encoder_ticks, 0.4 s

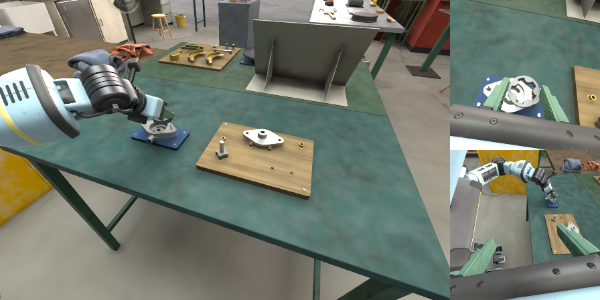R joints 114 48 -21 120 -57 91 -6, 345 -166 397, 15 81 -57, 98 -4 19, 110. L joints 114 57 -83 102 -127 59 44, 667 312 98, 73 -4 -69, -13 -99 -7, 55. Torso joints 375. Camera 207 18 422, 72 16 -68, 22 -98 0
3347,2598,1814,3410,1403,3079,1977,110,3341,2696,1102,3205,608,2718,2554,55,375

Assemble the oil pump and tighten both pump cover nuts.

3347,2598,1813,3410,1403,3079,1977,110,3316,2737,1114,3150,742,2608,2389,45,375
